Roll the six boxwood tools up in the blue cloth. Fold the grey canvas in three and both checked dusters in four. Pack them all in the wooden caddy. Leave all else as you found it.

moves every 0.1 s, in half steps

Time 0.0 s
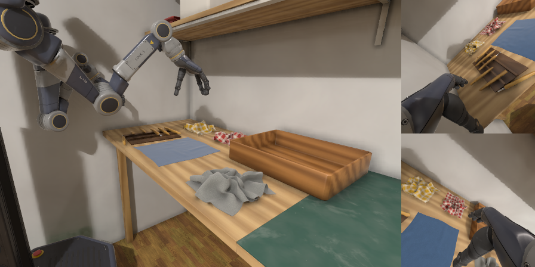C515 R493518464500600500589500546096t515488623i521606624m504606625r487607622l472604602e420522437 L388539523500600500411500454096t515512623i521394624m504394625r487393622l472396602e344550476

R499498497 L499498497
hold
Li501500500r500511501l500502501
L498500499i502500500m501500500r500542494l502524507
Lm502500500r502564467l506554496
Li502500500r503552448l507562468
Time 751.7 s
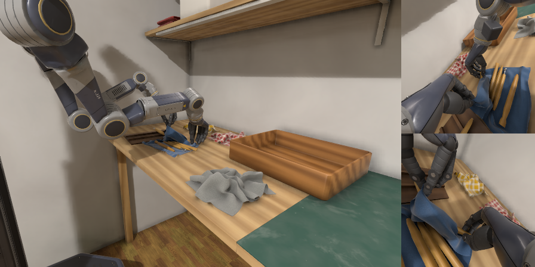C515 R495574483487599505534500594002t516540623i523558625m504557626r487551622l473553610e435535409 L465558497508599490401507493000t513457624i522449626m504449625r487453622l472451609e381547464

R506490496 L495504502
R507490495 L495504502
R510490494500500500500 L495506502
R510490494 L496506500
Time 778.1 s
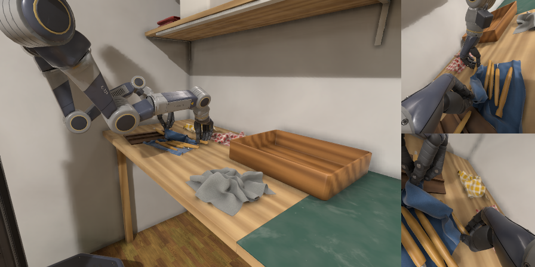C515 R502574486497600501520500598005t519537624i517559626m503555625r487550621l473552609e442531411 L462563499508599490401507493000t513456624i523448626m503448625r487453622l472451609e377548463

hold
hold
hold
hold
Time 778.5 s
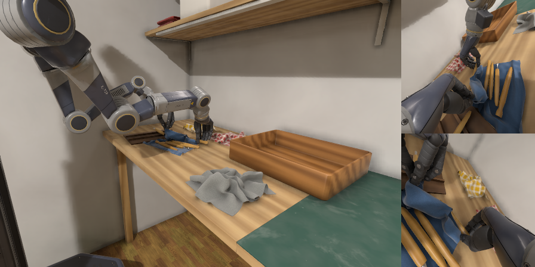C515 R502574486497600501520500598005t519537624i517559626m503555625r487550621l473552609e442531411 L462563499508599490401507493000t513456624i523448626m503448625r487453622l472451609e377548463

hold
hold
hold
hold
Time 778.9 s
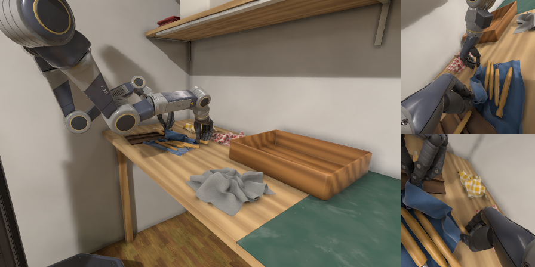C515 R502574486497600501520500598005t519537624i517559626m503555625r487550621l473552609e442531411 L462563499508599490401507493000t513456624i523448626m503448625r487453622l472451609e377548463

hold
hold
hold
hold
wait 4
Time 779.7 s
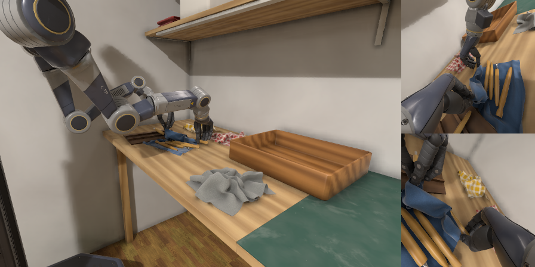C515 R502574486497600501520500598005t519537624i517559626m503555625r487550621l473552609e442531411 L462563499508599490401507493000t513456624i523448626m503448625r487453622l472451609e377548463

hold
hold
hold
hold
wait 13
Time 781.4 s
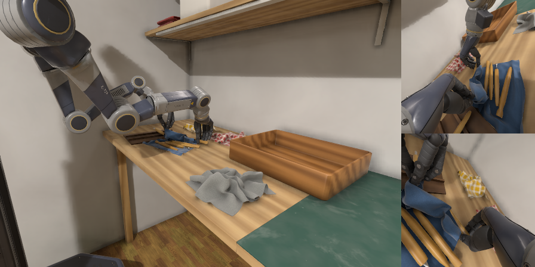C515 R502574486497600501520500598005t519537624i517559626m503555625r488550621l473552609e442531411 L462563499508599490401507493000t513456624i523448626m503448625r487453622l472451609e377548463

hold
hold
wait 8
R508496493500502500500
R517492488500504500500
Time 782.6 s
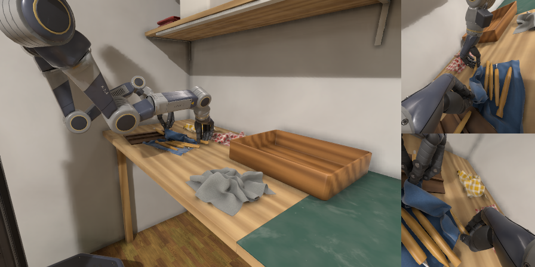C515 R504573485497600501521500598005t519537624i517559626m503555625r488550621l473552609e443531411 L462563499508599490401507493000t513456624i523448626m503448625r487453622l472451609e377548463

R526490484500508500500e508492506
R528490483500508500500
R528488483500508500500
R528488483500508500500
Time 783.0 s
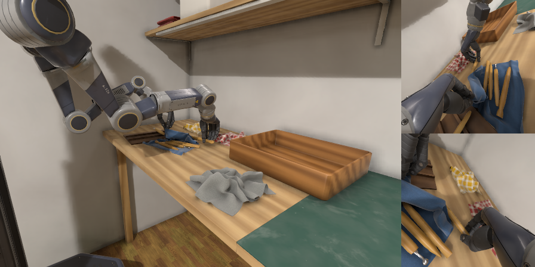C515 R510571482497600501526500596005t519537624i517559626m503555625r488550621l473552609e444530411 L462563499508599490401507493000t513456624i523448626m503448625r487453622l472451609e377548463

R525490485500508500500
R517492488500506500500
R508496493
R502498496
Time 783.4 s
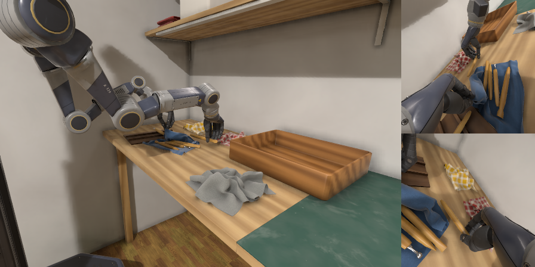C515 R513570480496600501530500595005t520537624i517559626m503555625r488550621l473552609e446529411 L462563499508599490401507493000t513456624i523448626m503448625r487453622l472451609e377548463

hold
hold
R499484497
R498472495
R494474481501496498500
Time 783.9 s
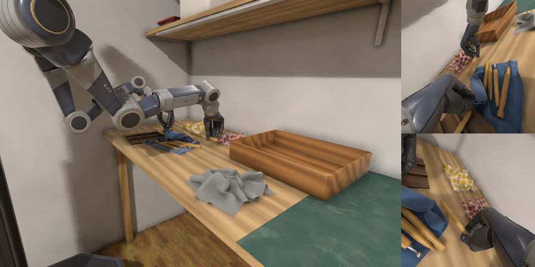C515 R513567479497600501530500595005t520537624i517559626m503555625r488550621l473552609e446529412 L462563499508599490401507493000t513456624i523448626m503448625r487453622l472451609e377548463

R487484458501492498500
R480490430498486499500
R477490411498480499500
R478494403500478500500
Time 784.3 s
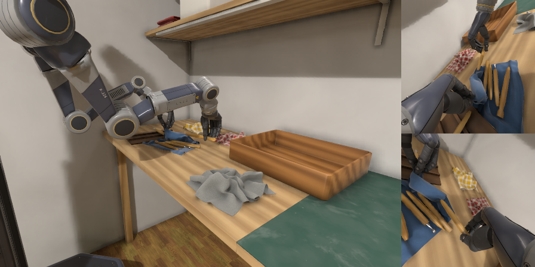C515 R510565466498600500520500598005t520537624i517559626m503555625r488550621l473552609e443535406 L462563499508599490401507493000t513456624i523448626m503448625r487453622l472451609e377548463

R480498404500478500500
R486500409500478500500e496518471
R492504412499478502500
R494508412499476502500
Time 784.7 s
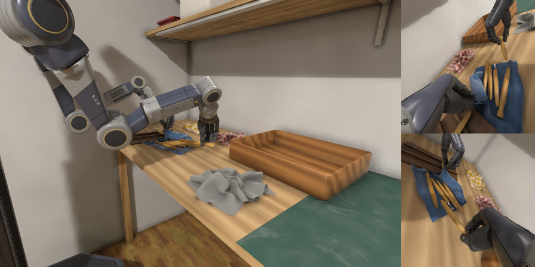C515 R507564448499600501506499600005t520537624i517559626m503555625r488550621l473552609e442540398 L462562498508599490401507493000t513456624i523448626m503448625r487453622l472451609e377548463

R497512410499474502500
R498516417500476500500
R500516427500480500500
R499516446499484502500
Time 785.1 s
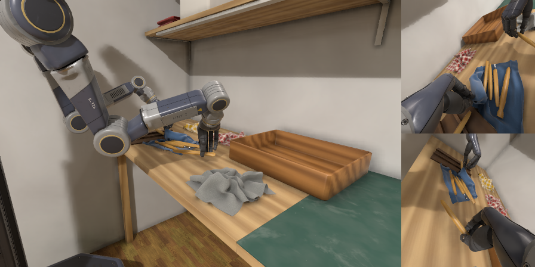C515 R506568428499600500486499599005t520537624i517559626m503555625r488550621l473552609e444542392 L462562498508599490401507493000t513456624i523448626m503448625r487453622l472451609e378548463

R499516466499488502500
R500516482
R499516493
R498516499
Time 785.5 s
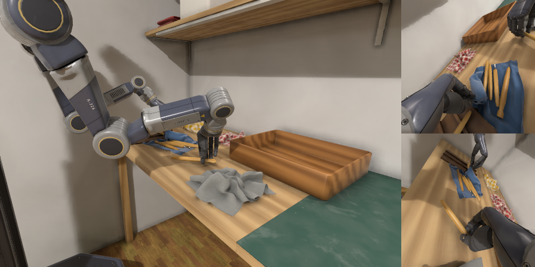C515 R506572423498600500480499598005t520537624i517559626m503555625r488550621l473552609e445543390 L462562498508599490401507493000t513456624i523448626m503448625r487453622l472451609e378548463

R498516499
R498512499
R498510499
Rt499534483i502476490m502491496r501498499l500499500
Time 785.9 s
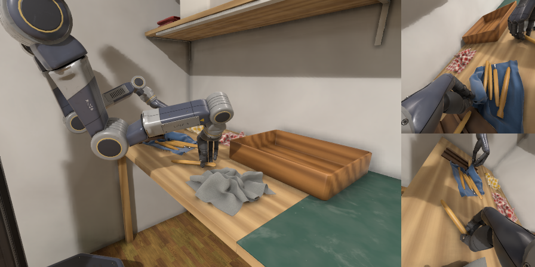C515 R506575423498600500481500598005t520537624i517559626m503554625r488550621l473552609e444543389 L462562498508599490401507493000t513456624i523448626m503448625r487453622l472451609e378548463

hold
hold
Rt497519493i496487495m500495497r500497499
Rt499501500i494499500m499500500r500498499l500501500
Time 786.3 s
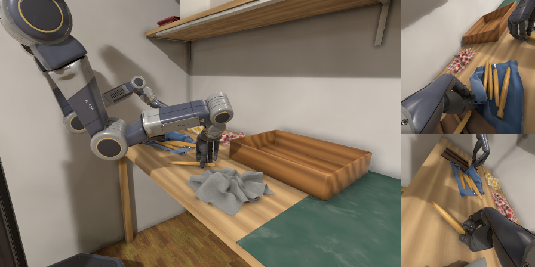C515 R506575423498600500481500598006t521535625i526558626m504555625r488552622l473551609e444543389 L462563498508599490401507493000t513456624i523448626m503448625r487453622l472451609e378548463

Rt499500499i495503500m499501500r500499499l500502500
Rt499499499i498504500m499503500r500502499l500504500
Rt500499499i499505500m500504500r500504500l500505500
Rt498494500i499508500m500509500r500508500l500508500
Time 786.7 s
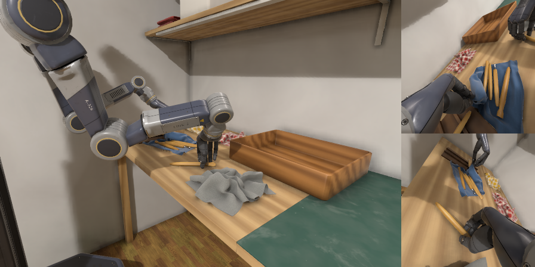C515 R506575423498600500481500598012t521533624i520561626m503557625r488553621l473555609e444543389 L462562498508599490401507493000t513456624i523448626m503448625r487453622l472451609e378548463

Rt496491500i499510499m500510500r500513501l500512500
Rt496494500i500510499m500508500r500512501
Rt497498500i501507499m501504500r500509501l500508500
Rt498500500i501500500r500504500l500505500
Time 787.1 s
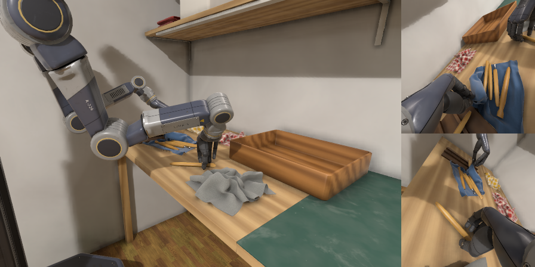C515 R506575423498600500481500598029t517526624i520571625m503567625r488566622l473567609e444543389 L462562499508599490401507493000t513456624i523448626m503448625r487453622l472451609e378548463

Rt497501500i501497500
Ri500496500
Ri500497500
hold
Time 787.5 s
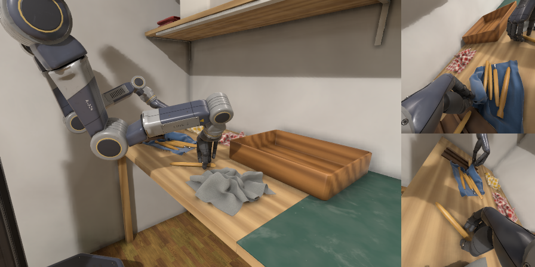C515 R506575423498600500481500598026t515527624i521567625m504568625r488568622l473570609e444543389 L462562498508599490401507493000t513456624i523448626m503448625r487453622l472451609e378548463

Rt499500500
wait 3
R498486499t499495500i500504500m500504500r500504500l500504500
R498472499t499494500
R498462499t500496500
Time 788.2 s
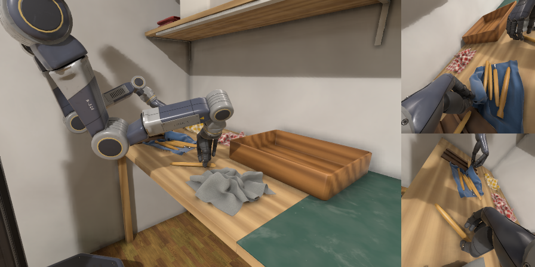C515 R506572423498600500481500598032t514523624i521570625m504570625r488571622l473573609e444543390 L462563498508599490401507493000t513456624i523448626m503448625r487453622l472451609e378548463

R498458499t501499500
R498462499e510490516
R499470497
R498484499
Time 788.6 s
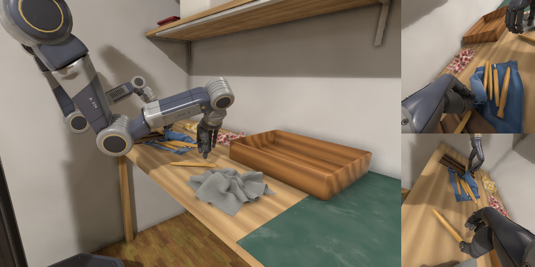C515 R506564423498600500481500598034t515522624i521571625m504571625r488572622l473574609e446541392 L462562498508599490401507493000t513456624i523448626m503448625r487453622l472451609e378548463

hold
hold
R491500514501508498500t500503500i500498500m500497500r500498500l500498500
R482500529501516498500t501506499m500499500
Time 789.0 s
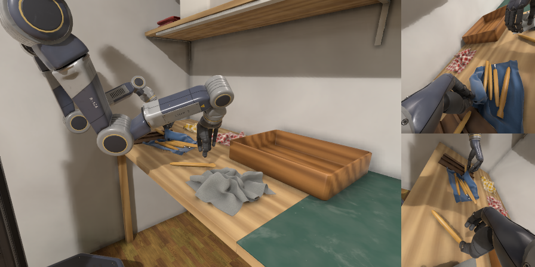C515 R506564424499600500483500599034t515522624i521571625m504571625r488571622l473573609e445542392 L462563498508599490401507493000t513456624i523448626m503448625r487453622l472451609e377548463

R472500540500522500500t500502500m500498500
R467500546500526500500t501506499i500498500m500499500
R464502551503530499500t500498500i500501500m499500500
R464502556503532499500t500499500i501500500m500499500
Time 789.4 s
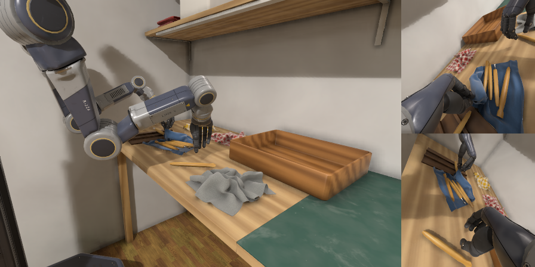C515 R499564435499600501503499600026t515528624i521569625m504569625r488570622l473572609e436545390 L462563499508599490401507493000t513456624i523448626m503448625r487453622l472451609e377548463

R461502557503532499500
R461502557503532499500i500499500
R462502555501532498500
R466502552501530498500e471504490
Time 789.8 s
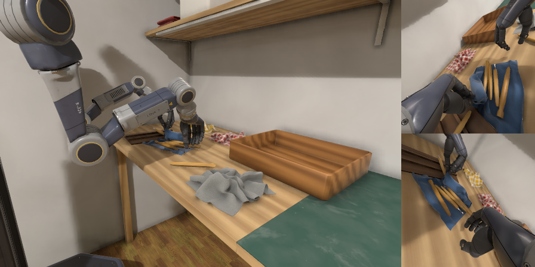C515 R492565446500600502524498597028t515525624i521569625m504568625r488570622l473572609e428547386 L462562499508599490401507493000t513456624i523448626m503448625r487453622l472451609e378548463

R469504545503526499500e476502495
R475504537503520499500
R481504524501514498500
R488508516500510500500
